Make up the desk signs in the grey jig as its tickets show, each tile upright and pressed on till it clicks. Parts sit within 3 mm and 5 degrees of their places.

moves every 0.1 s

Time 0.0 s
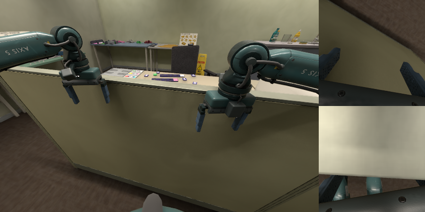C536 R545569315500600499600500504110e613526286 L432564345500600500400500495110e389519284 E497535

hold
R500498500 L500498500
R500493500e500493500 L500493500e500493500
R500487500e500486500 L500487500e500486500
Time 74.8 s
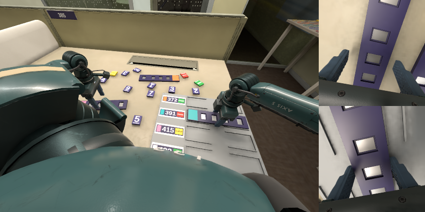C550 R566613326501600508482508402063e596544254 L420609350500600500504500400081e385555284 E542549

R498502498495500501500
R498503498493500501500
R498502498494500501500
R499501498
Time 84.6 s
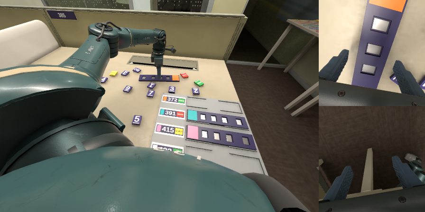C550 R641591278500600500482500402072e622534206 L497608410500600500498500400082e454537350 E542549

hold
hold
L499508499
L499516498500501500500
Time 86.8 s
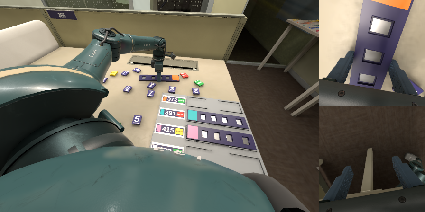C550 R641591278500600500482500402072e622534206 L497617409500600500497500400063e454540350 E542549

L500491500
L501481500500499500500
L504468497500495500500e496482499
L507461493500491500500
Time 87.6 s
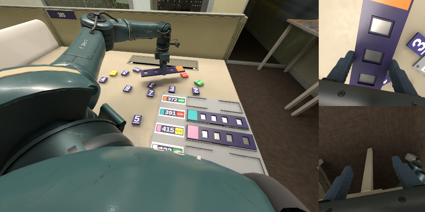C550 R641591278500600500482500402072e622534206 L504600403500600500524500403063e451531350 E542549

L516499485500481500500
L516499486500481500500
L516498485500481500500
L516498485499481500500
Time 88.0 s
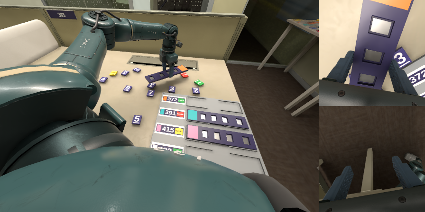C550 R641591278500600500482500402072e622534206 L511600397500600500551500414063e453530350 E542549

L515499485499482500500
L515499485500482500500
L516499485500481500500
L516499485500481500500
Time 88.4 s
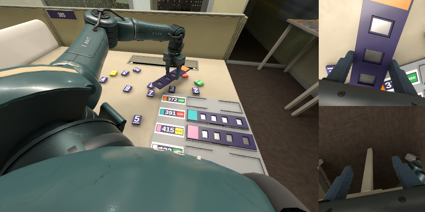C550 R641591278500600500482500402072e622534206 L517600390500600500573500432063e455529350 E542549

L515499486500481500500
L515499486500481500500e509494500
L516498485499481500500
L516498485499481500500
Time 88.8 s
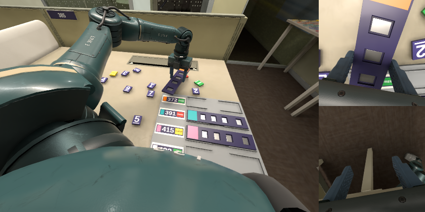C550 R641591278500600500482500402072e622534206 L524600384500600500590500456063e459528350 E542549

L515499485500481500500
L515499485500481500500
L515499485500481500500
L516499486500481500500
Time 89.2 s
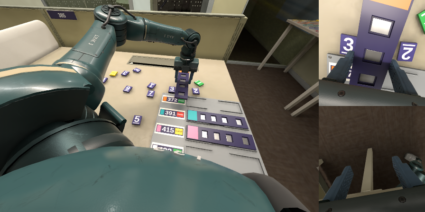C550 R641591278500600500482500402072e622534206 L531600377500600500599500483063e463526350 E542549

L516499486500481500500
L516499485499482500500
L515499485500482500500
L515499485500481500500
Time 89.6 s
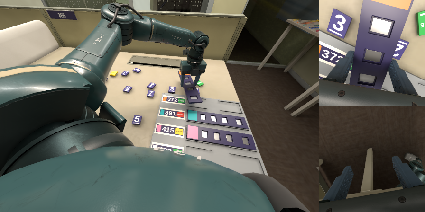C550 R641591278500600500482500402072e622534206 L538601371500600500599500512063e468526349 E542549

L515498485500481500500
L516498485500481500500e515495497
L516499485500481500500e515494496
L515499486500481500500
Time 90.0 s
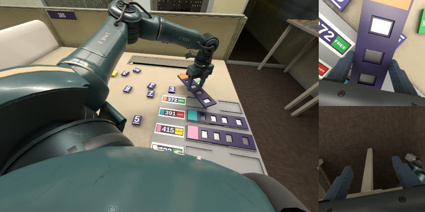C550 R641591278500600500482500402072e622534206 L544600365500600500593500536063e474524348 E542549

L515498486499481500500
L516498486499481500500
L516499485500481500500
L515499485500481500500
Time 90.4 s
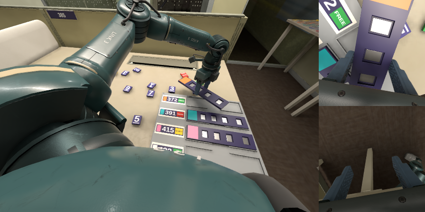C550 R641591278500600500482500402072e622534206 L552600358500600500576500565063e481523346 E542549

L515499485500481500500
L515499486500481500500
L516499486500482500500
L516499485500482500500
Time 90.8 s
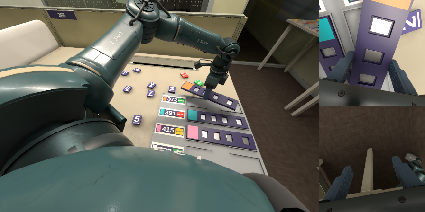C550 R641591278500600500482500402072e622534206 L559600352500600500555500584063e487522344 E542549

L515500485500481500500
L515501486500481500500
L515504486500482500500
L513508488500484500500
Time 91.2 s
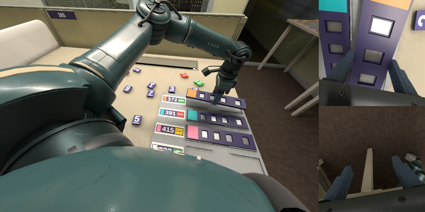C550 R641591278500600500482500402072e622534206 L565601346500600500529500596063e494522341 E542549

L509512491500489499500
L505513495500494499500
L503509498500497500500
hold
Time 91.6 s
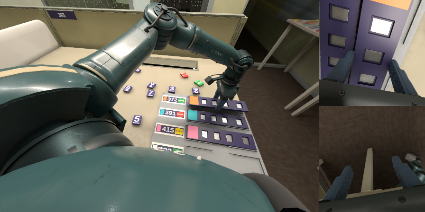C550 R641591278500600500482500402072e622534206 L568606343500600500518500598063e497525339 E542549

hold
hold
hold
L500500508502500498500
L501502516504500496500
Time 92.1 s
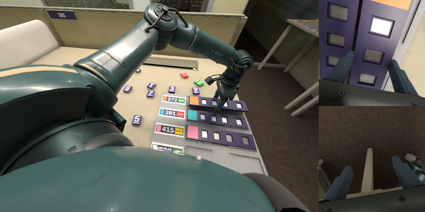C550 R641591278500600500482500402072e622534206 L568607345501600501517499598063e497525340 E542549

L502505515504500496500
L502506509504501496500
L501505504
L499504501501500499500
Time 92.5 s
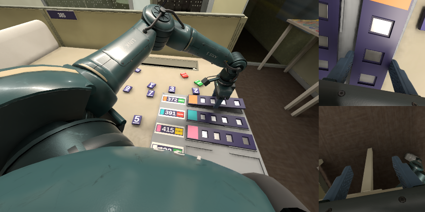C550 R641591278500600500482500402072e622534206 L569609349507600506518492598063e496526341 E542549

L497503500
L496502500500500501500
L498503501501500503500
L498505500501500505500
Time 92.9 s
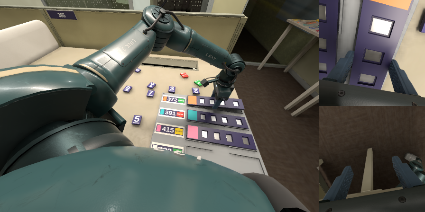C550 R641591278500600500482500402072e622534206 L569611349505600507518492598063e496526341 E542549

L498504498501500504500
L499502496499500502500
L499502497495500502500
L499503498492500502500
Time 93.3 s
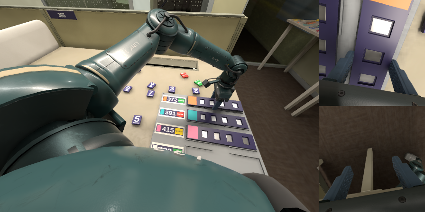C550 R641591278500600500482500402072e622534206 L569612349501600505518495598063e498528340 E542549

L499503498
hold
L499500498499500500500
hold
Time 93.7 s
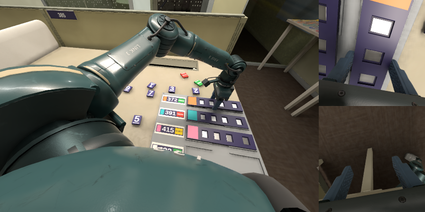C550 R641591278500600500482500402072e622534206 L569613349501600501518499598063e498530340 E542549

hold
L500500499500500501500
L500501500
L501502501500500501500
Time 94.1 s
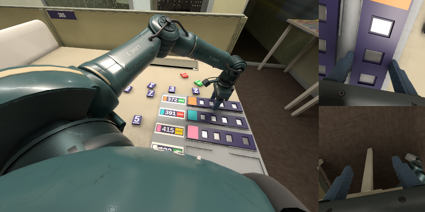C550 R641591278500600500482500402072e622534206 L569613349500600501518499598063e499530339 E542549

L500502501
L500501500
hold
hold
hold
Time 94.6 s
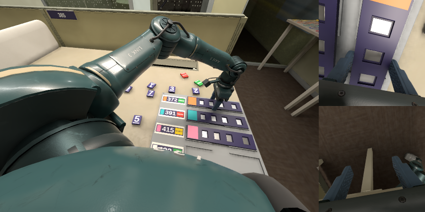C550 R641591278500600500482500402072e622534206 L569614349498600501518500598063e500531339 E542549

L500499500500500499510
L500499500500500499509
hold
hold
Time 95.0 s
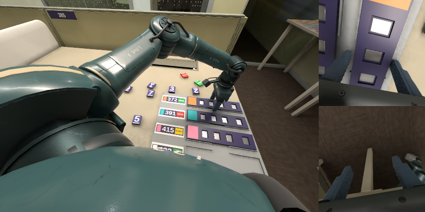C550 R641591278500600500482500402072e622534206 L569614349499600501518500598072e500531339 E542549

L500499500
L500493500
L500485499
L498476493500503500500
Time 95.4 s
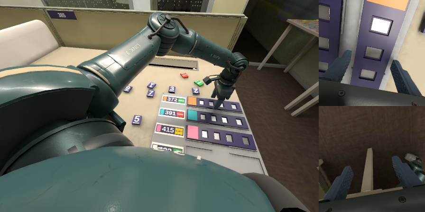C550 R641591278500600500482500402072e622534206 L569611349499600500518500598072e499529339 E542549

L495471484500507500538
L492476473500512500500
L490484465500515500500e491479500
L489492462500517500500
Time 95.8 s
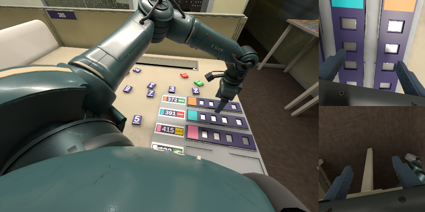C550 R641591278500600500482500402072e622534206 L565600336500600501537499593095e495520340 E542549

L488497462499517500500
L488500461499517500500
L489501461500517500500
L490502461500517500500
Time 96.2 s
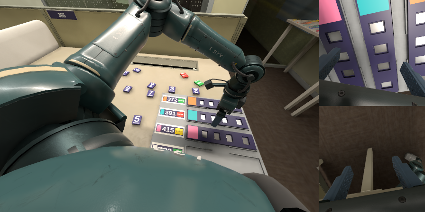C550 R641591278500600500482500402072e622534206 L561600321500600501557499582110e493516339 E542549

L489505463499517501500
L490510466499516501500
L492515471500513500500
L494517481500508500500
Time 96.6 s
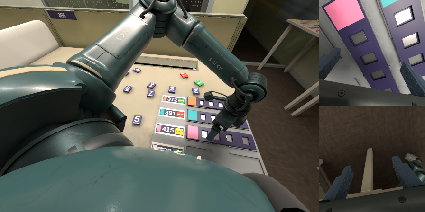C550 R641591278500600500482500402072e622534206 L556605306500600501576500565110e496516338 E542549

L497516491500504500500
L499509497
hold
L500500500499500500500
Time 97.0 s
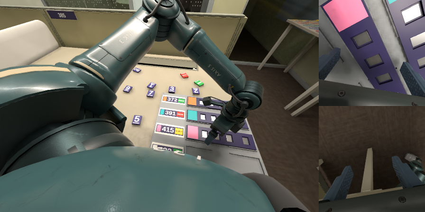C550 R641591278500600500482500402072e622534206 L556608304500600500577500564110e498518338 E542549

hold
hold
L500505500
L500510500
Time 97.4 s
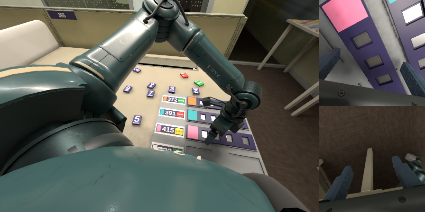C550 R641591278500600500482500402072e622534206 L556610304500600500577500564110e498519338 E542549

L500511499
L500509499
L499505499
L499502497
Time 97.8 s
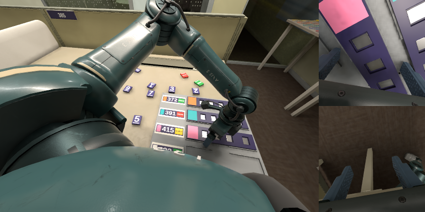C550 R641591278500600500482500402072e622534206 L556613303500600500577500564110e499521338 E542549

L499500496
L499500496
hold
hold
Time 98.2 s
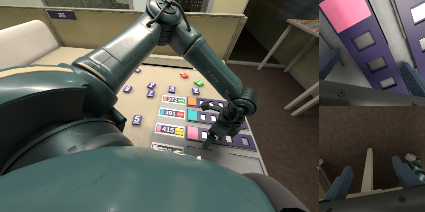C550 R641591278500600500482500402072e622534206 L555613302500600500577500564110e499521337 E542549

hold
L501493501
L501487502
L500484502
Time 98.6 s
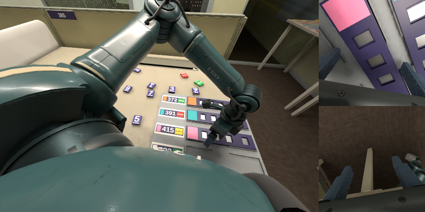C550 R641591278500600500482500402072e622534206 L556610303500600500577500564110e499519338 E542549

L498482504500501500500
L493480514500505500500
L487481526500509500460
L481486536500512500460
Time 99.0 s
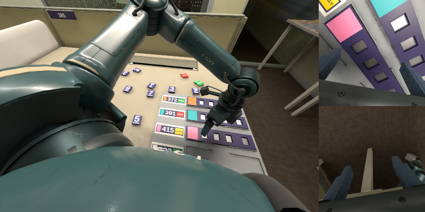C550 R641591278500600500482500402072e622534206 L552601311500600500583500556104e491516340 E542549

L478492543500514500460e463497514
L477497546500515500460
L477500546500515500467
L477500546500515500500
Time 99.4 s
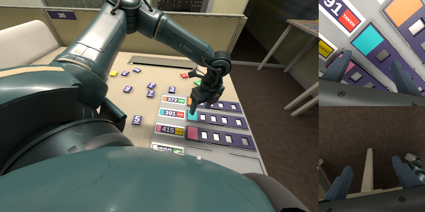C550 R641591278500600500482500402072e622534206 L542600331500600499593500537068e475516346 E542549

L477500546501515500500
L477500546501515500500
L476500547500516500500
L477500547500516500500
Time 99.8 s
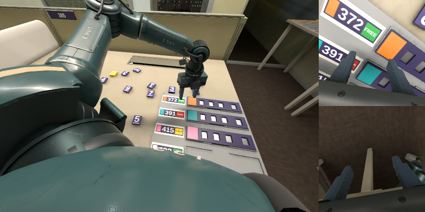C550 R641591278500600500482500402072e622534206 L531600351500600499599500514057e461520349 E542549

L477500546501515500500e481506501
L478502546501515500500e483504500
L478504545501515500500
L479509541500514500500
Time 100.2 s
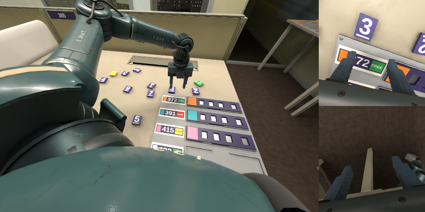C550 R641591278500600500482500402072e622534206 L521602371500600500600500492057e453523349 E542549

L483514535500512500500
L489516523501508500500
L495515511501504500500
L499509504
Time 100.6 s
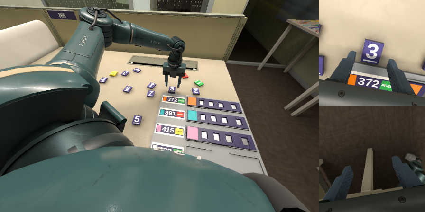C550 R641591278500600500482500402072e622534206 L517608379500600500598500482057e452528350 E542549

L500504501
hold
hold
L500506499
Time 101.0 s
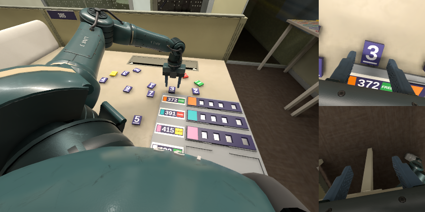C550 R641591278500600500482500402072e622534206 L517609379500600500598500482057e452528350 E542549

L501513499
L501515500
L500512500
L500509500
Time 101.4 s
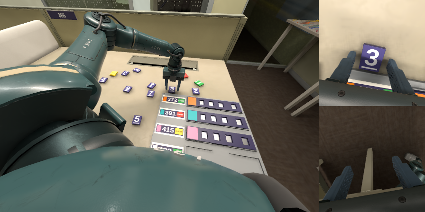C550 R641591278500600500482500402072e622534206 L517614379500600500598500482057e453530350 E542549

L500506500
hold
hold
L500500500500500500460
L500500500500500500460
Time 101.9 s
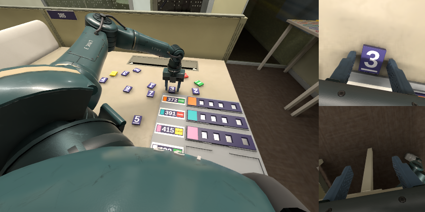C550 R641591278500600500482500402072e622534206 L517616379500600500598500482056e453531350 E542549

L500500500500500500460
L500500500500500500460
L500500500500500500462
hold
L500499500
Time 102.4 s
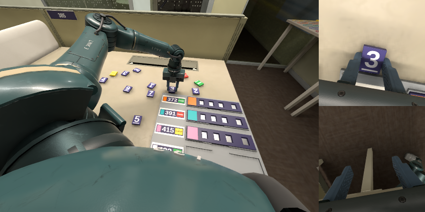C550 R641591278500600500482500402072e622534206 L517616379500600500598500482037e453531350 E542549

L500492500
L501484499
L506476495
L513471490e504484498
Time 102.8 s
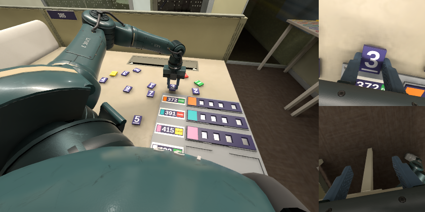C550 R641591278500600500482500402072e622534206 L517611379500600500598500482037e453529350 E542549

L525473482
L533481475
L538490472
L539495471
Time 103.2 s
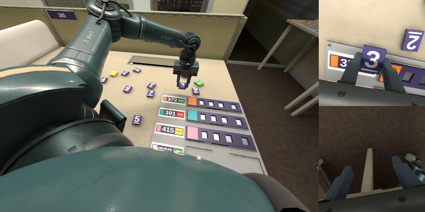C550 R641591278500600500482500402072e622534206 L529601371500600500598500482037e461523349 E542549

L540500470
L540502471
L536504473
L531507477e531501493
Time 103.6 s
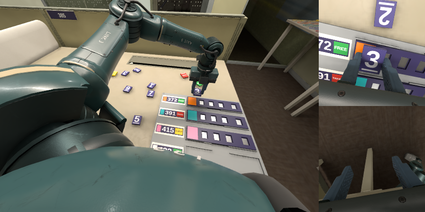C550 R641591278500600500482500402072e622534206 L546601358500600500598500482037e476523347 E542549

L522509484500499500500
L513510491
L505507497
hold
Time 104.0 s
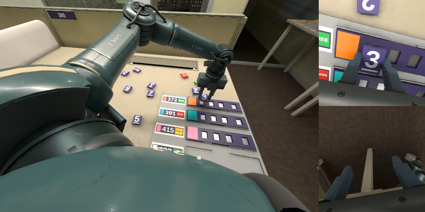C550 R641591278500600500482500402072e622534206 L555605351500600500599500483037e484525346 E542549

hold
L499506500500501500500
L499512500500502500500
L499514500
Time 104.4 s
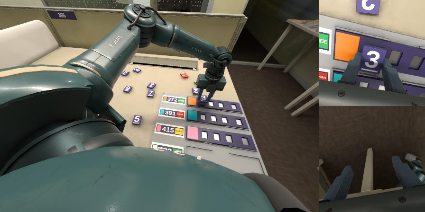C550 R641591278500600500482500402072e622534206 L554607352500600500598500482037e484526346 E542549

L500512501
L500509501
L500505500
L499505500
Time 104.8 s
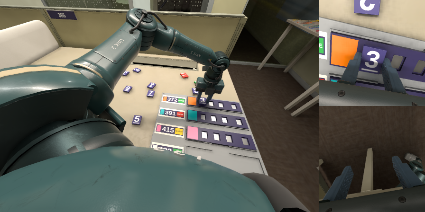C550 R641591278500600500482500402072e622534206 L554611352500600500598500481037e484528346 E542549

L499507500
L498510500499500501500
L497516500
L496521499499500502500
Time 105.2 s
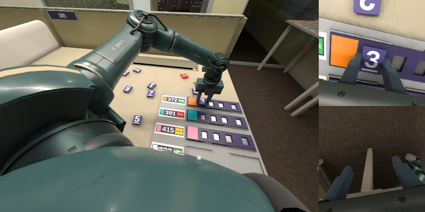C550 R641591278500600500482500402072e622534206 L555612352500600500598500481037e485529347 E542549

L495524499498500503500
L494525499
hold
hold
hold
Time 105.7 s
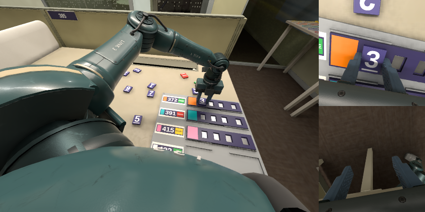C549 R642591278500600500482500402072e622534207 L555612353500600500598500481037e485529347 E542549

L497513499499500501500
L499502500500500500500
L500499500
L500497500
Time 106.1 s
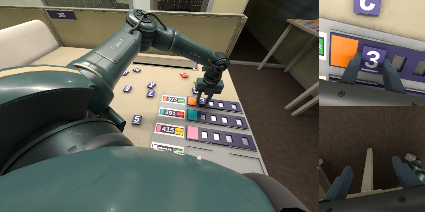C550 R641591278500600500482500402072e622534206 L554612352500600500598500481037e484528346 E542549

hold
hold
hold
L500498500
L500497500
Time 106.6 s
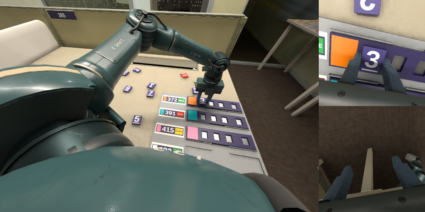C550 R641591278500600500482500402072e622534206 L554611352500600500598500481037e484528346 E542549

hold
hold
hold
L500501500
L500503500500500500510
